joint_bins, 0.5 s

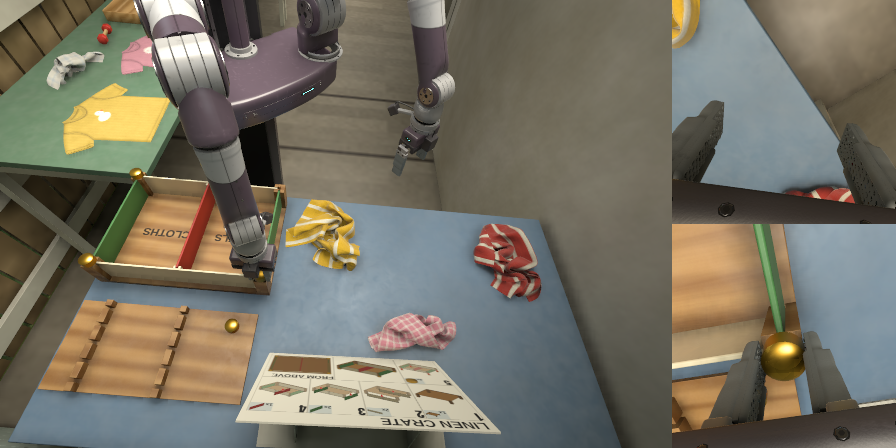R joints 17 43 37 84 -1 16 28, 422 -301 907, -1 0 -100, 70 71 -1, 33. L joints 1 26 36 88 0 30 -1, 454 196 1022, 0 0 -100, 0 100 0, 94. Torso joints 851. Base. Camera 767 -408 1644, -38 40 -83, 66 75 6

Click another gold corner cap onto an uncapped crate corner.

128 129 128 127 129 128 127 165 128 128 128 128 128 128 128 255 128 128 128 128
